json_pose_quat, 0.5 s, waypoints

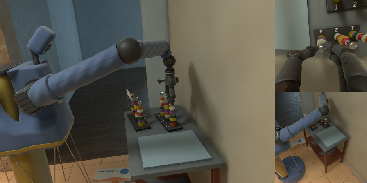R 848 11 202, 0 -1 -100, 2 100 -1, 13, tips 0 -19 177, 15 15 177, -15 18 178. Base. Camera 556 -1370 736, 5 95 -31, 99 -8 -9
{"arm": {"position": [0.848, 0.011, 0.202], "rotation": [0.000, 0.010, 1.000, -0.003], "gripper": 0.013, "thumb": [0.000, -0.019, 0.177], "index": [0.015, 0.015, 0.177], "middle": [-0.015, 0.018, 0.178]}, "base": [0.000, 0.000, 0.000]}

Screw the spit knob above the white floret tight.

{"arm": {"position": [0.846, 0.013, 0.200], "rotation": [0.001, 0.443, 0.897, -0.003], "gripper": 0.000, "thumb": [0.000, -0.008, 0.172], "index": [0.015, 0.008, 0.175], "middle": [-0.015, 0.009, 0.175]}}
